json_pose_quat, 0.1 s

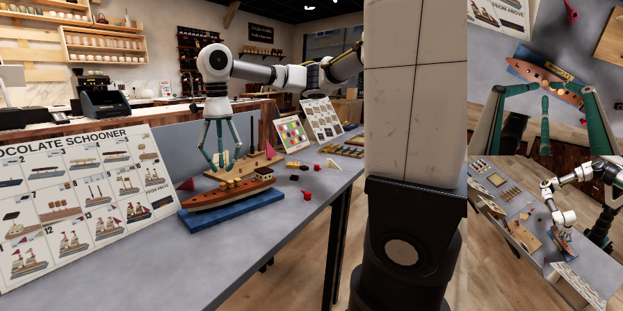R 462 -90 148, 0 -1 -100, -23 -97 1, 27, tips 0 -20 199, 17 10 199, -17 10 199. Base. Camera -15 354 386, 66 -69 -30, -73 -68 -3
{"arm": {"position": [0.462, -0.090, 0.148], "rotation": [0.007, 0.993, -0.117, 0.000], "gripper": 0.027, "thumb": [0.000, -0.020, 0.199], "index": [0.017, 0.010, 0.199], "middle": [-0.017, 0.010, 0.199]}, "base": [0.000, 0.000, 0.000]}

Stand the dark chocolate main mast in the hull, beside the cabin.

{"arm": {"position": [0.462, -0.088, 0.148], "gripper": 0.028}, "base": [0.000, -0.004, 0.000]}
